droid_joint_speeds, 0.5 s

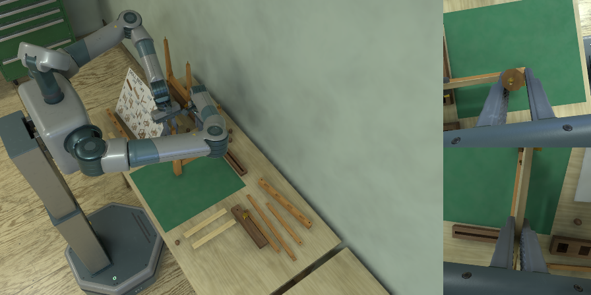R joints 86 25 -101 97 -95 78 -106, 596 -83 1018, -2 0 -100, 0 100 0, 9. L joints 97 15 -113 118 -98 50 -165, 454 -78 1059, -1 -33 -94, -100 1 1, 24. Torso joints 875. Base. Camera 5 -1095 2448, 35 49 -80, 83 -56 2

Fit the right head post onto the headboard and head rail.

[0.00, 0.00, 0.00, 0.00, 0.00, 0.00, 0.00, 1.00, -0.01, 0.00, 0.00, -0.04, 0.03, 0.00, -0.04, 1.00, 0.000, 0.000, 0.000, 0.000]
